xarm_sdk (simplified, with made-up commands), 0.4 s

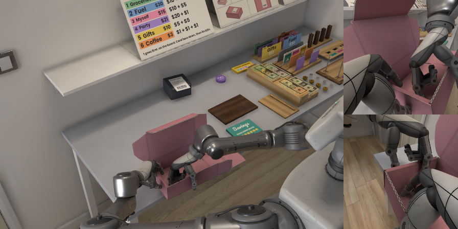R 574 77 29, -38 22 -90, 77 62 -18, 49, tips 11 6 134, 16 95 136, 7 47 80, -11 44 71. L 640 134 58, -9 -48 -87, -71 64 -28, 26, tips 14 -21 134, 16 -80 136, 7 -47 80, -11 -44 71. Base. Camera -199 664 1198, 63 -45 -63, -60 -80 -3
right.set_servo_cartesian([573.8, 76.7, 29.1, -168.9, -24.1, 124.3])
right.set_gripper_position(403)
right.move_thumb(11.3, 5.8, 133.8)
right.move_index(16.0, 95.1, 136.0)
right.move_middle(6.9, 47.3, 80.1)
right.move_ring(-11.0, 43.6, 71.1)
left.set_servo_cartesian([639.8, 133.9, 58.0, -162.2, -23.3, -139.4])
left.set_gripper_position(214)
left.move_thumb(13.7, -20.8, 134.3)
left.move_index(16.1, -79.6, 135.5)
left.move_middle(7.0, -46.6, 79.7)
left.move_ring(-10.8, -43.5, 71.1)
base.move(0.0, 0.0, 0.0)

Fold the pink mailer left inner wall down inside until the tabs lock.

right.set_servo_cartesian([574.7, 85.9, 29.8, -168.7, -24.0, 124.4])
right.set_gripper_position(409)
right.move_thumb(11.5, 6.9, 134.4)
right.move_index(17.0, 99.4, 134.9)
right.move_middle(6.9, 47.3, 80.2)
right.move_ring(-11.0, 43.7, 71.1)
left.set_servo_cartesian([639.2, 132.3, 57.7, -162.1, -23.5, -139.4])
left.set_gripper_position(100)
left.move_thumb(14.7, -26.0, 134.4)
left.move_index(16.1, -79.4, 135.5)
left.move_middle(7.0, -46.7, 80.0)
left.move_ring(-10.8, -43.7, 71.0)
